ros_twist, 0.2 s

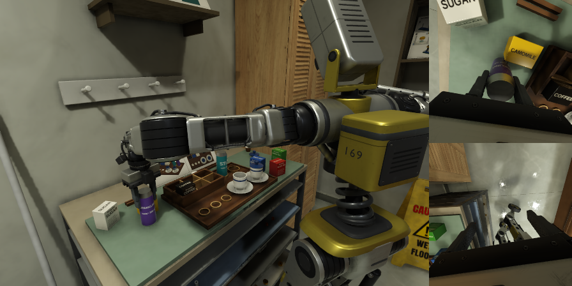R 289 -369 197, 0 0 -100, -81 -58 0, 110. L 255 574 106, 0 0 -100, 52 -85 0, 50. Base. Camera -416 545 501, 90 -30 -31, -32 -95 -4

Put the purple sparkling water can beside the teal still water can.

right_twist: {linear: {x: 0.000, y: 0.000, z: 0.000}, angular: {x: 0.00, y: 0.00, z: 0.00}}
right_gripper: {position: 0.110}
left_twist: {linear: {x: -0.001, y: 0.000, z: 0.005}, angular: {x: 0.00, y: 0.00, z: 0.00}}
left_gripper: {position: 0.043}
cmd_vel: {linear: {x: 0.000, y: 0.000}, angular: {z: 0.00}}
